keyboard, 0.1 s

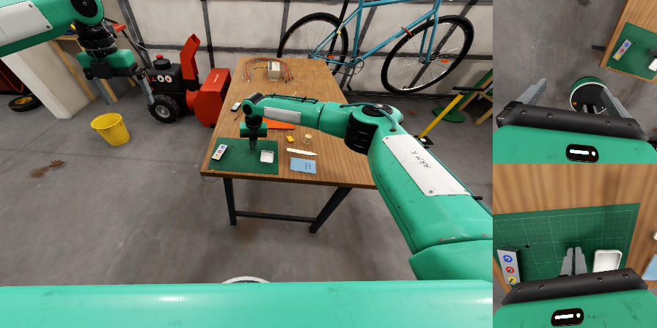R 30 547 581, 0 100 0, 100 0 1, 3. L -338 258 471, 0 100 0, 100 0 1, 110. Camera 571, 0 75 66, 100 0 0

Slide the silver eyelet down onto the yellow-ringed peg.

R> a12 r10 s4 x3
